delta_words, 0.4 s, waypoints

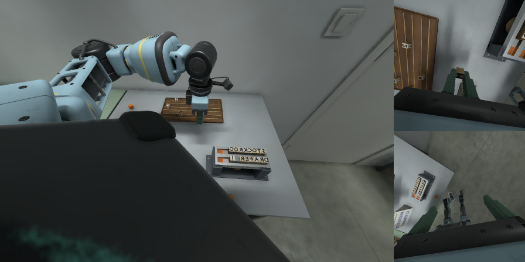R 314 83 -15, 0 100 0, 65 0 -76, 110. L 11 354 345, 0 100 0, -5 0 -100, 17. Base. Head 50 51. Camera 478, 0 78 63, 100 0 0

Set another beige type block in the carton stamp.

R right 0 L right 66 up 16 near 96 tipaway 0 close 17 B500500500 E499500
